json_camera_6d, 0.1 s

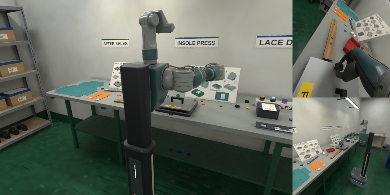R 132 -9 1454, 4 93 36, -72 -22 66, 16, tips 15 25 124, 15 68 125, 6 45 63, -10 43 56, -22 42 51. Base. Camera 603, -4 -93 -35
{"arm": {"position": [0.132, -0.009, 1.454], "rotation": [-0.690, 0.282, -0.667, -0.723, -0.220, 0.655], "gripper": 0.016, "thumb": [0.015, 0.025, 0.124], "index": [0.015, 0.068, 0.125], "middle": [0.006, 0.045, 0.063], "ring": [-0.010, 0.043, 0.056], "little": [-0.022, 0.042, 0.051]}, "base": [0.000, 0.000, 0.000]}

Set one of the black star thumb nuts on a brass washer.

{"arm": {"position": [0.132, -0.007, 1.456], "rotation": [-0.690, 0.287, -0.665, -0.723, -0.216, 0.657], "gripper": 0.001, "thumb": [0.016, 0.041, 0.120], "index": [0.017, 0.052, 0.121], "middle": [0.006, 0.045, 0.063], "ring": [-0.010, 0.043, 0.056], "little": [-0.022, 0.042, 0.051]}, "base": [0.000, 0.000, 0.000]}
